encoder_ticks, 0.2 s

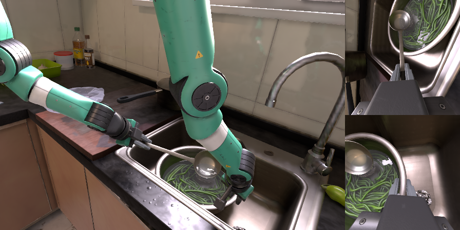R joints 56 9 34 42 -29 -60, 228 -398 83, 45 -9 -89, -47 -87 -15, 19. L joints -64 1 61 -52 -36 7, 259 -72 174, 65 -27 -71, -75 -7 -66, 12. Torso joints 520. Base. Camera -304 -333 620, 85 26 -46, 33 -94 7
2684,2146,2436,2521,1718,1366,19,1321,2055,2743,1462,1633,2132,12,520,0,0,2048

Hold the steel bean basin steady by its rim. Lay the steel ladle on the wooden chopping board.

2678,2143,2440,2516,1723,1368,0,1300,1991,2781,1279,1657,2290,0,520,0,0,2048
